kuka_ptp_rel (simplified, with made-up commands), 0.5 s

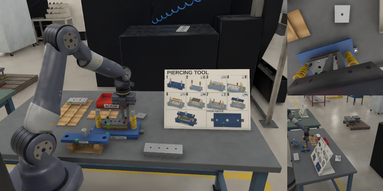R joints 30 35 88 -1 57 -31, 450 -226 78, -1 -1 -100, 2 -100 1, 14. Torso joints 487. Base. Camera -494 -471 650, 89 14 -43, 14 -99 -4

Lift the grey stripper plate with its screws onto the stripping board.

PTP_REL {A1 0.67, A2 -2.50, A3 4.11, A4 -0.01, A5 -1.61, A6 -0.66}
SET_base({forward 0.0, left 0.3, turn_left 0.06})
